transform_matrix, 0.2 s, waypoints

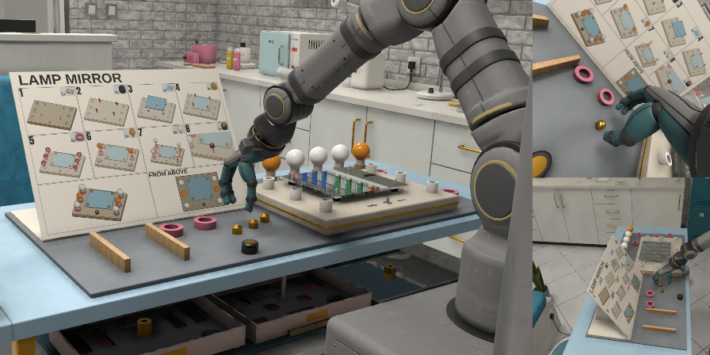R 595 42 907, 0 -2 -100, 99 10 0, 42, tips 13 12 104, 20 66 105, 6 67 105. Base. Camera -365 647 1234, 80 -55 -24, -56 -83 4
matrix: -0.103 0.995 0.001 0.595 0.995 0.103 -0.017 0.042 -0.017 -0.001 -1.000 0.907; gripper: 0.042; thumb: 0.013 0.012 0.104; index: 0.020 0.066 0.105; middle: 0.006 0.067 0.105
base: 0.000 0.000 0.000

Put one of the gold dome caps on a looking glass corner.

matrix: -0.115 0.993 -0.002 0.595 0.993 0.115 0.001 0.043 0.001 -0.002 -1.000 0.903; index: 0.020 0.067 0.105
